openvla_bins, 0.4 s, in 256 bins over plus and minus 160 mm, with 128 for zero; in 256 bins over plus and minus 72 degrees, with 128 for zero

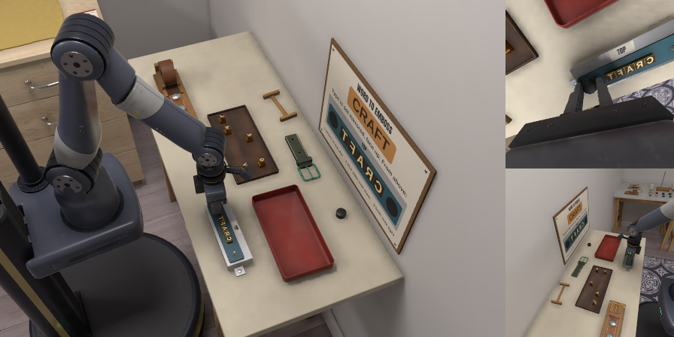R -95 91 1295, 0 62 78, 21 77 -61, 26. Base. Camera 1117, 0 -62 -78

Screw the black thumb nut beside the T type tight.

128 127 128 128 118 116 95 128 128 128
